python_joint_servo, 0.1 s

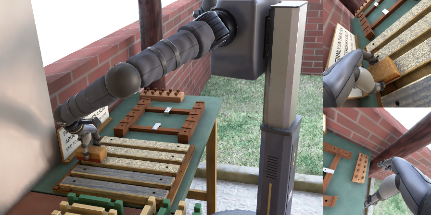R joints 45 70 -37 144 56 -91 62, 411 -253 283, 0 0 -100, 100 0 0, 96, tips 15 -12 123, 21 106 124, 4 106 125, -13 107 122, -28 104 102. L joints 50 73 -80 78 128 -53 -93, 448 420 41, 0 0 -100, -28 96 0, 48, tips 13 -14 124, 24 -76 125, 7 -77 125, -10 -43 56, -22 -42 51. Torso joints 775. Base. Camera -424 1211 691, 52 -76 -39, -83 -55 -5
right.servo_j([0.786, 1.220, -0.641, 2.508, 0.976, -1.583, 1.074])
right.gripper.move(0.096)
right.move_thumb(0.015, -0.012, 0.123)
right.move_index(0.021, 0.106, 0.124)
right.move_middle(0.004, 0.106, 0.125)
right.move_ring(-0.013, 0.107, 0.122)
right.move_little(-0.028, 0.104, 0.102)
left.servo_j([0.880, 1.270, -1.403, 1.367, 2.238, -0.923, -1.620])
left.gripper.move(0.048)
left.move_thumb(0.013, -0.014, 0.124)
left.move_index(0.024, -0.076, 0.125)
left.move_middle(0.007, -0.077, 0.125)
left.move_ring(-0.010, -0.043, 0.056)
left.move_little(-0.022, -0.042, 0.051)
torso.move(0.775)
base.move(0.000, 0.000, 0.000)

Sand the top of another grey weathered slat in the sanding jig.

right.servo_j([0.791, 1.213, -0.643, 2.505, 0.977, -1.589, 1.072])
left.servo_j([0.734, 1.456, -1.421, 1.680, 2.242, -0.727, -1.620])
left.gripper.move(0.032)
left.move_thumb(0.019, -0.058, 0.110)
left.move_index(0.022, -0.055, 0.120)
left.move_middle(0.006, -0.055, 0.118)
left.move_little(-0.021, -0.042, 0.051)
